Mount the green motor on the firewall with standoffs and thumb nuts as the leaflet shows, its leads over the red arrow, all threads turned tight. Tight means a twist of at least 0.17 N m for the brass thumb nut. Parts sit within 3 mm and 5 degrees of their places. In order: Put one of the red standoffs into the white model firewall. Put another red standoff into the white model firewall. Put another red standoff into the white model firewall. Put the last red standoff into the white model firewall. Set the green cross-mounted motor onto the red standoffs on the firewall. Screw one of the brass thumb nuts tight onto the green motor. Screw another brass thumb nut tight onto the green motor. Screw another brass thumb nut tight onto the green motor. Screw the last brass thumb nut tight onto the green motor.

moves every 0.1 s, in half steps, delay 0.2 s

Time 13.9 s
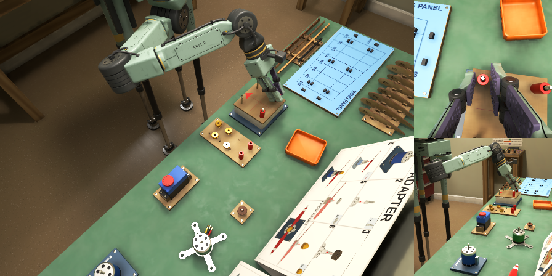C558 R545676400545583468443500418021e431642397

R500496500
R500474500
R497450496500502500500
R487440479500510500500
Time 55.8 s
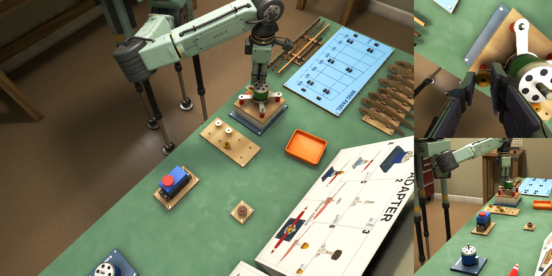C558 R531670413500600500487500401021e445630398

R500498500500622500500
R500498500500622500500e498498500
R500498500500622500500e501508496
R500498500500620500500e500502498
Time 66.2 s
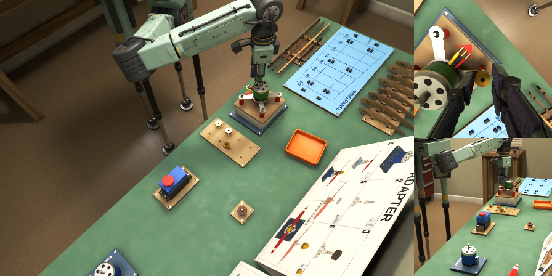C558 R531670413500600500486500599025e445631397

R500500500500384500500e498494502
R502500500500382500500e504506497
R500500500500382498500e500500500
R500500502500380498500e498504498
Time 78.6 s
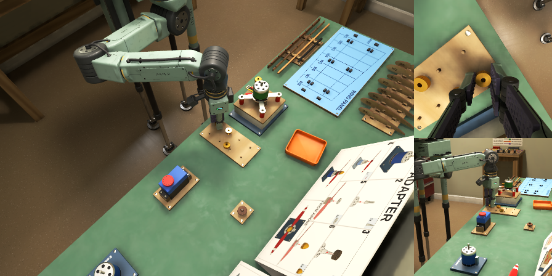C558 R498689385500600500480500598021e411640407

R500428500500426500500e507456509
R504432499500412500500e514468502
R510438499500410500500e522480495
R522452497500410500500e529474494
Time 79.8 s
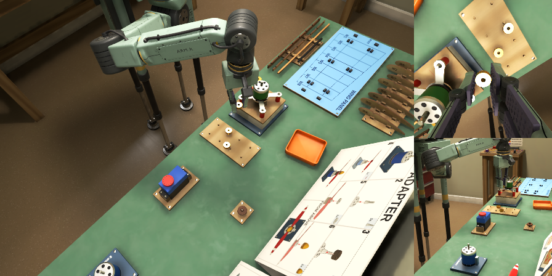C558 R516663382499600500403499474021e432629401

R557506517498422500500e548490496
R538514515500448500500e526486501
R519520510500474498500
R506516503500490498500
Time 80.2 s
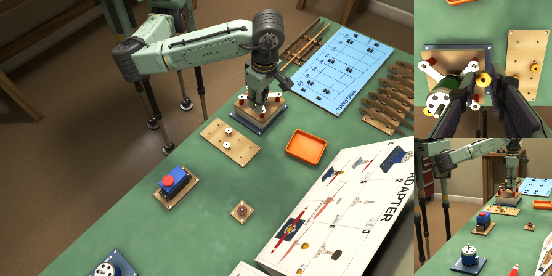C558 R529665383499600500436500423021e445630397

hold
hold
hold
R498504500
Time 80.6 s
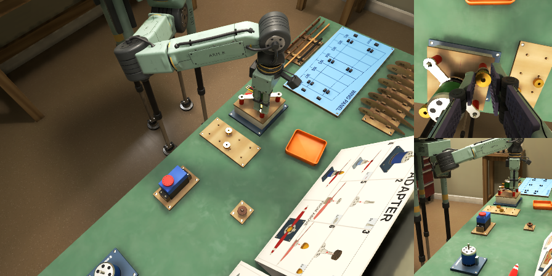C558 R532667384500600500446500416021e446631397

R498510500
R500512500
R500510500500508500500
R500504502500548500500e497488504
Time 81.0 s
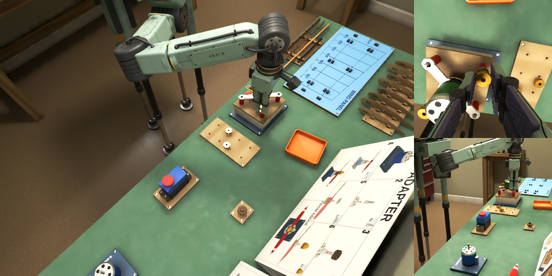C558 R532668384500600500446500416021e446631397

R500502500502590500500e493472511
R500502500502610500500
R500502498500618500500e494468513
R500502498500618500500
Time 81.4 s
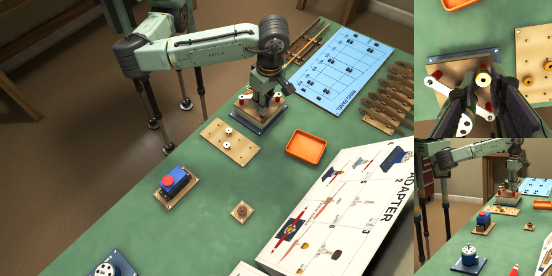C558 R532669384500600500416500446021e445629398

R500502498500616500500
R500500498500616500500e499492504
R498500498500618500500
R498500498500618502500e500502500
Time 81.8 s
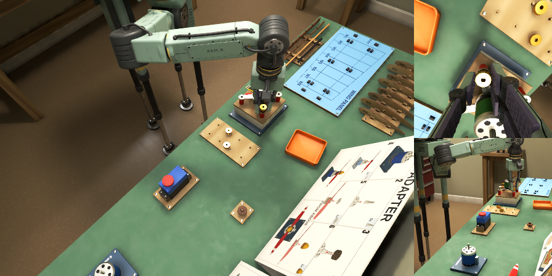C558 R532669384500600500401500516021e444623400

R498500500500618502500
R498500500500616500500e501508496
R498500500500616500500
R498500500500616502500e502506498
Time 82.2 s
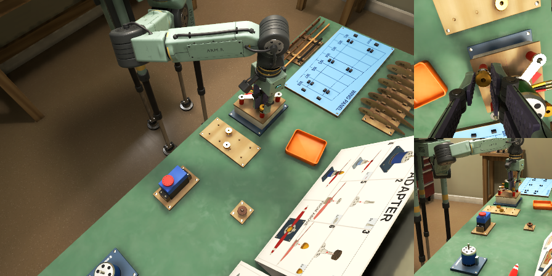C558 R532669384500600500457500590021e444623401

R500500500500618502500
R500500500500614500500e500504498
R500500500500616500500
R500500500500618500500e500504498
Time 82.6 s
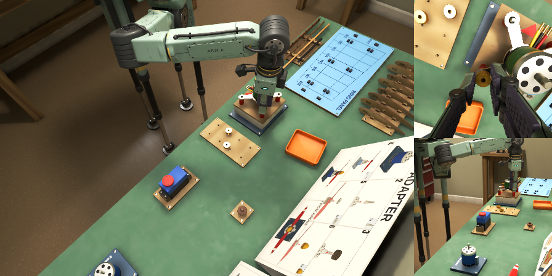C558 R532669384500600500539500592021e445623400

R500500500500616500500
R500500500500616500500e498500500
R500500500500616500500e498504498
R500500500500616500500
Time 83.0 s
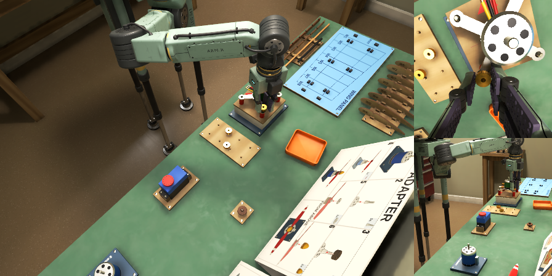C558 R532669384500600500591500541021e444623400

R500500500500616498500e498502500
R500500500500618500500
R500500500500616500500e500504498
R500500500500614500500
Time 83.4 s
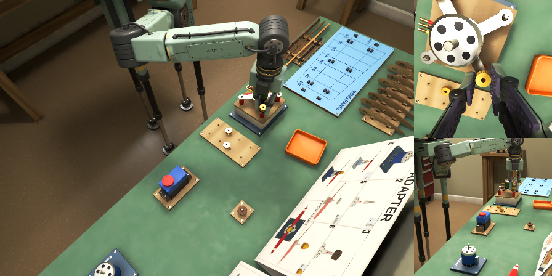C558 R532670384500600500586500450021e444623401

R500500500500608500500
R500500500500572500500
R500500500500528500500
hold
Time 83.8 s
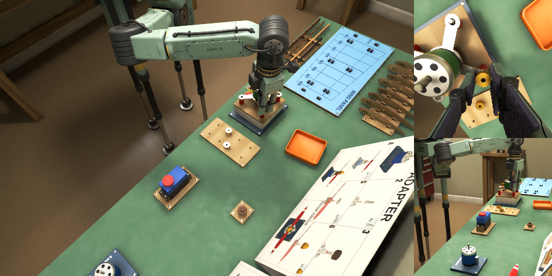C558 R532670384500600500525500403021e444621401

hold
R500500500500498500510
R500500500500488500504
R500500500500448500500
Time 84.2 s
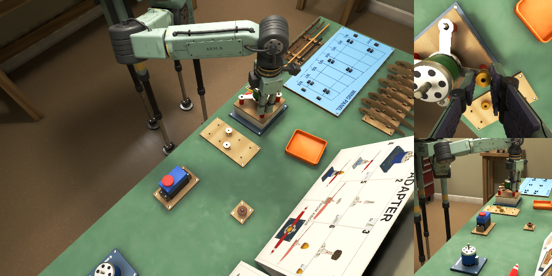C558 R532670384500600500520500402021e444621402

R500500500500406500500e502528488
R500502500500384500500
R500500500500382500500e504532487
R500500500500378500500
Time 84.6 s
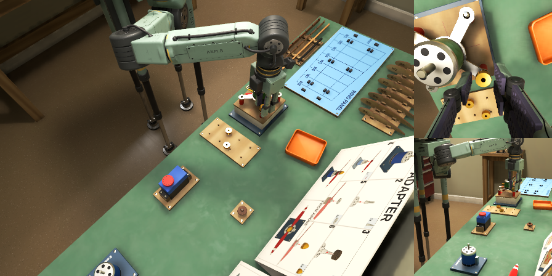C558 R532670384500600500562500421031e444624400

R500500500498380500500e507528489
R500502500500378500500e507524491
R500500498500380500500e502500500
R500500498500380500500e502500500
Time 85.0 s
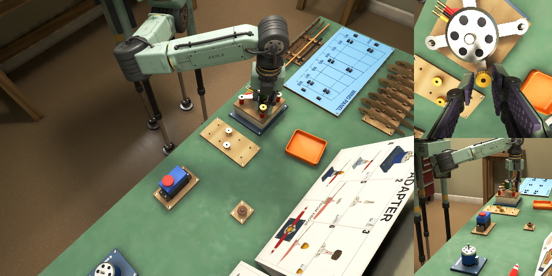C558 R532670384500600500600500497025e445631397

R500500498498380500500e500498500
R502500500500378500500e500498500
R500500500500380500500e502506498
R500500500500382500500e500496502
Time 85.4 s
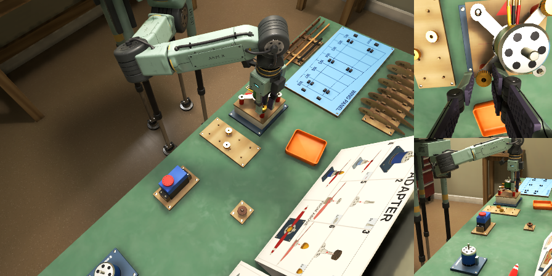C558 R532670384500600500566500575025e446632397

R500502500500380500500e500500500
R500500500500380500500e502508498
R500500500500378500500e500500500
R500500500500382500500e500500500
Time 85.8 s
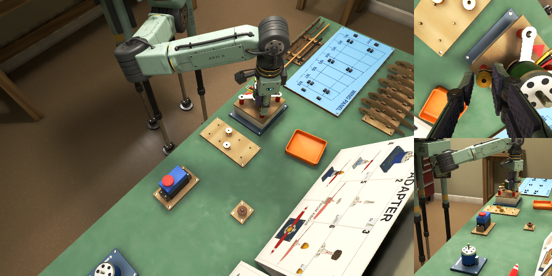C558 R532670384500600500484500599025e446632397

R500498502500380500500e498494502
R500500502500378500500e498500500
R500500500498380500500e500508498
R500500500500378500500e498494502
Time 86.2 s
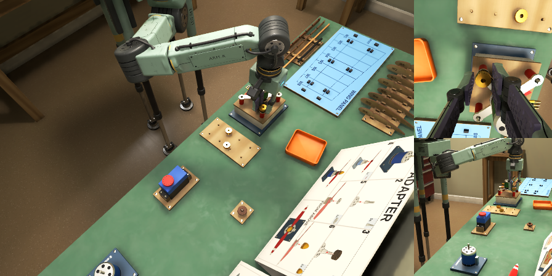C558 R532670384500600500414500552025e446632397

R500502502500382500500e498498500
R500498502500380500500e498500500
R500500500500378500500e498500500
R500500500500378500500e500506498
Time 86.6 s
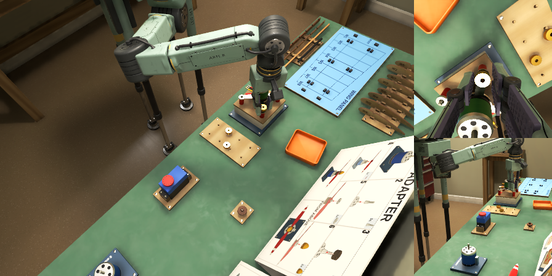C558 R532670384500600500405500468025e446632397

R500500500500386500490
R500502500500430500500e503516496
R500500500500482500500
R500500500500548500500
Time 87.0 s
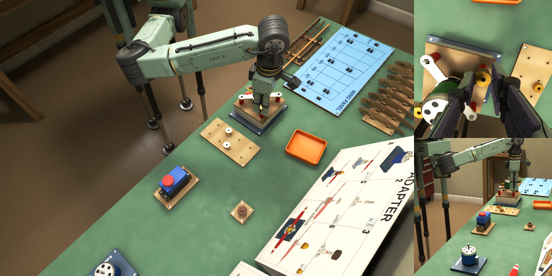C558 R532670384500600500459500409021e446634396

R500500500500596500500e495478507
R500500500500616500500e491466511
R500500500500622500500
R500500500500620500500e494468513
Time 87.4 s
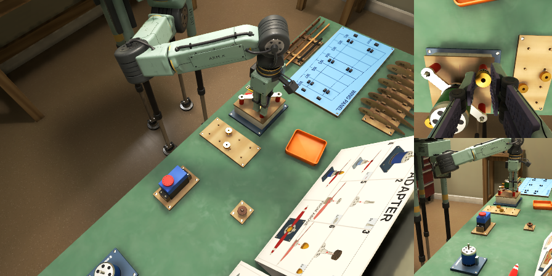C558 R532670384500600500425500433020e446632397

R498500500500620500500e494462517
R498500500500624500500
R500500500500624500500e501490504
R500500500502620500500
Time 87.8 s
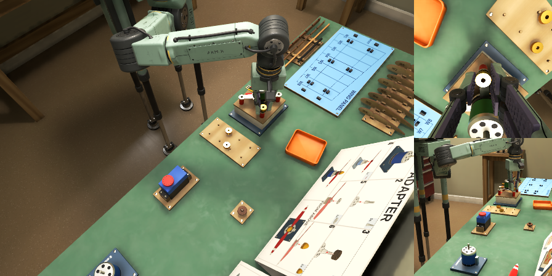C558 R532670384500600500401500515020e444625400

R500500500502620500500e500500500
R500500500500622500500
R500500500500622502500e502504498
R500500500500622500500
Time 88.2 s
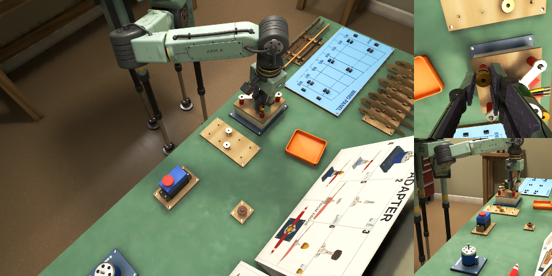C558 R532670384500600500449500586020e444623400

R500500500500620500500e499508496
R500500500500624500500
R500500500502620500500e500500500
R500500500500622500500e498498502
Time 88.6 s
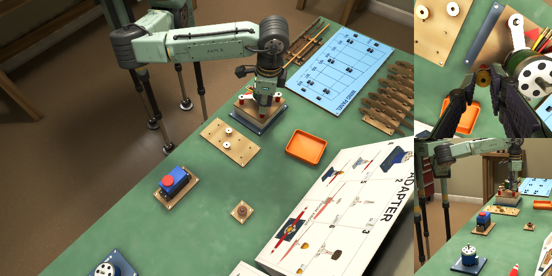C558 R532670384500600500534500594020e444623400

R500498500500624500500e500506498
R500498500500622500500
R500498502500622500500e498504498
R500498502500624498500
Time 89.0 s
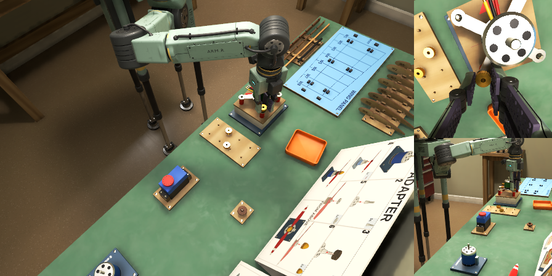C558 R532670384500600500590500544020e444623400

R500498500500620498500e498496502
R500498500500620500500e500502500
R500498500500622500500
R500498500500620500500
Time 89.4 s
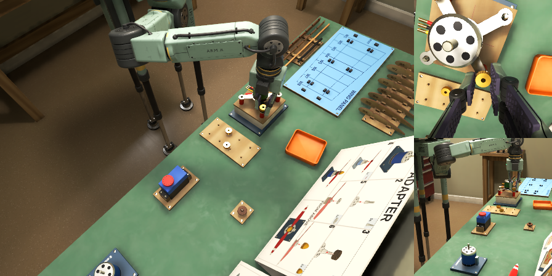C558 R532670384500600500586500448020e444623401

R500498500500614500500e498494502
R500498500500574500500
R500498500500528500500
hold
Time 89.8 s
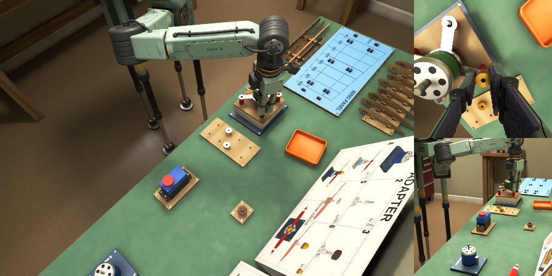C558 R532670384500600500520500402020e444621401

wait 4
R500496500
hold
hold
R500498500500498500510
R500498500500490500504
R500498500500448500500
R500500500500406500500
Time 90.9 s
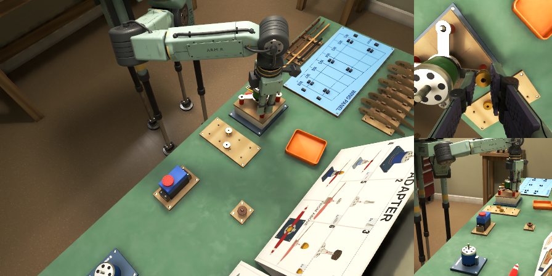C558 R532670384500600500516500401020e444622401

R500502500500384500500e504534485
R500502500500378500500
R500500500500376500500e505530489
R500500500500378500500
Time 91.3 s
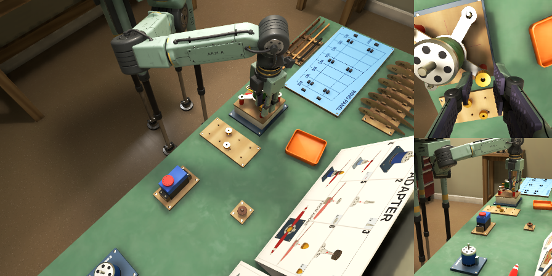C558 R532669384500600500557500418029e445627399

R500500500498380500500e502506498
R500502498500380500500e502498500
R498500498500378500500e502500500
R500500500500376500500e500500500
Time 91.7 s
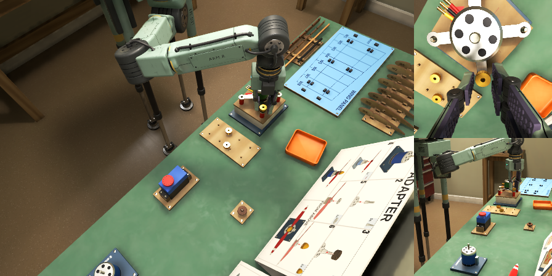C558 R532670384500600500600500504024e446632397

R500500500500376500500e502500500
R500500500500378500500e500494502
R500502500500380500500e500500500
R500500500498378500500e502506498
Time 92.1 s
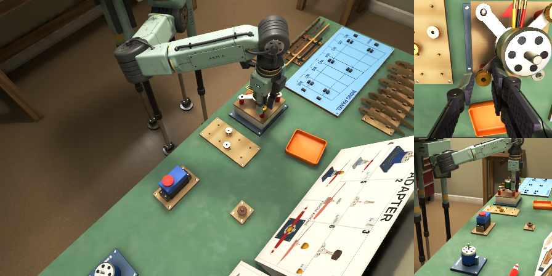C558 R532669384500600500568500573024e446632397

R500500500500376500500e500494502
R500500500500378500500e500500500
R500498500500378500500e500500500
R500500500500376500500e498500500
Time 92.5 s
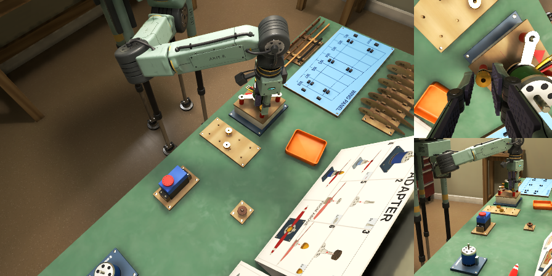C558 R532670384500600500476500597024e446632397

R500500500500378500500e500502500
R500500502500378500500e498496502
R500500502500378500500e498498500
R500500502500380500500e500504498
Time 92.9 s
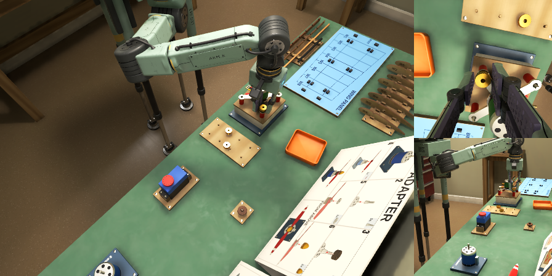C558 R532670384500600500410500543024e446632397

R500500500500378500500e498500500
R500500500500380500500e500504500
R500498500500380500500e501516496
R500500500500386500491
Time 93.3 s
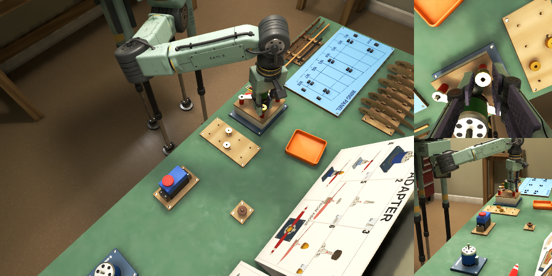C558 R532670384500600500410500457024e446632397

R500500500500430500500
R500502500500484500500e500500500
R500502500500548500500
R500502500500596500500e493476507
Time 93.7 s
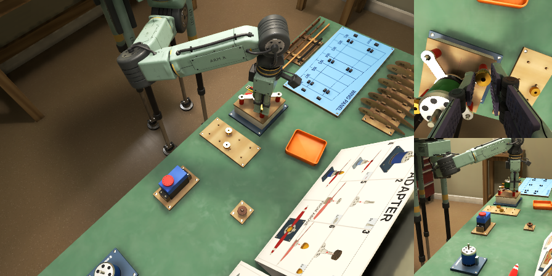C558 R532669384500600500462500407021e447636396

R500500500500620500494
R500500500500622500500e493468511
R500500500500620500500e494466513
R500500500500620500500e494464515
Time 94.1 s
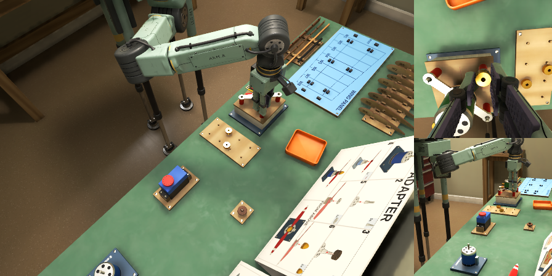C558 R532669384500600500419500442020e446632397

R500500500500624500500e496464515
R498500500500624500500
R498500500500622500500e499490504
R498500500502620500500
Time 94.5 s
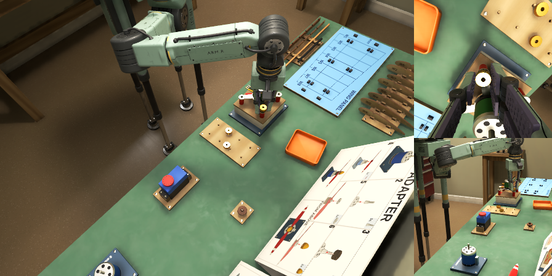C558 R532670384500600500403500525020e444625400

R500500500502620500500e502504498
R500500500500624502500
R500500500500622502500e502504498
R498500500500622500500
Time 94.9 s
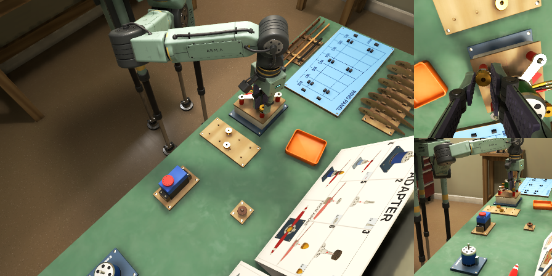C558 R532670384501600500448500585020e444623400

R498500500500622500500e498504498
R500500500500622500500
R500500500500620500500e500506498
R500500500500624500500
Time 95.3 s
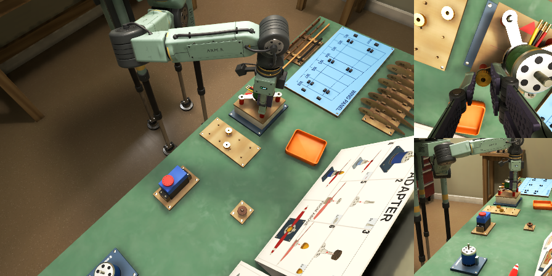C558 R532670384500600500544500590020e444623400

R500500500500622500500e500506498
R500500502500622500500
R500500502500620500500e498506498
R500500500500620498500
